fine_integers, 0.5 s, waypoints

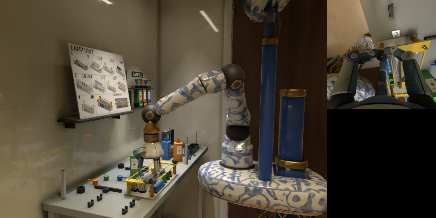R 346 342 76, -1 0 -100, 74 -67 -1, 19, tips 0 -16 145, 17 4 146, -13 12 146. Base. Camera -33 1228 430, 35 -93 -8, -94 -35 0
34570,34188,7621,-28669,-12692,125,1872,0,-1622,14530,1733,442,14580,-1302,1241,14566,0,0,0

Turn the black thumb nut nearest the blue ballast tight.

34637,34122,7498,-30646,-6814,199,412,0,468,13437,-1669,127,12623,819,-1302,12566,1,3,-1
